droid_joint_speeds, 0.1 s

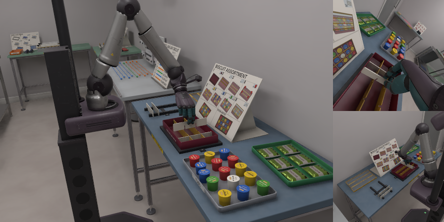R joints 12 28 7 120 117 -49 -45, 420 -158 936, 0 -3 -100, -1 -100 3, 0, tips 15 40 124, 24 51 126, 6 53 125, -10 43 56, -22 41 51. Torso joints 710. Base. Camera -22 -1389 1460, 25 91 -34, 95 -29 -7

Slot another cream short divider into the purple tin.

[-0.04, 0.18, -0.04, -0.01, -0.13, 0.05, 0.21, 1.00, 0.000, 0.000, 0.000, 0.000, 0.000, 0.000, 0.000, 0.000, 0.000, 0.000, 0.000, 0.000, 0.000, 0.000, 0.000, 0.000, 0.000, 0.000, 0.00]
